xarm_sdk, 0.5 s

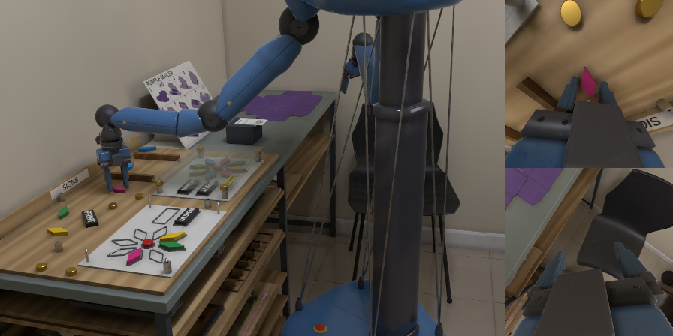R 441 -469 971, 41 -28 -87, -29 -94 17, 94. L 491 626 852, 0 0 -100, 26 97 0, 42. Base. Camera -1111 1428 1533, 71 -61 -35, -66 -75 -5
right.set_servo_cartesian([441.5, -468.7, 971.1, 169.2, -28.0, -12.1])
right.set_gripper_position(850)
left.set_servo_cartesian([490.6, 626.2, 852.3, 180.0, 0.1, 165.1])
left.set_gripper_position(376)
base.move(0.0, 0.0, 0.0)

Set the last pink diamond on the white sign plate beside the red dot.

right.set_servo_cartesian([441.5, -468.9, 971.0, 169.2, -28.0, -12.1])
left.set_servo_cartesian([490.8, 626.2, 847.5, 180.0, 0.1, 165.1])
left.set_gripper_position(195)
base.move(0.1, 0.0, 0.0)
